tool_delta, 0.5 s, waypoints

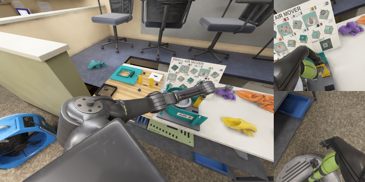R 258 924 -203, -32 69 64, 83 53 -15, 96, tips 15 -12 123, 21 106 124, 4 106 125, -13 107 122, -28 104 102. L 476 530 433, 32 94 -9, -25 0 -97, 2, tips 15 -37 124, 24 -52 125, 6 -55 126, -10 -43 56, -22 -42 51. Base. Head 50 47. Camera 1424, 0 73 69, 100 0 0

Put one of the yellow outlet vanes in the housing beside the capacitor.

R500500500t500500500i500500500m500500500r500500500l500500500 L496500510500500499498t502489497i498506498m499505497r500500500l501501501 B500500500
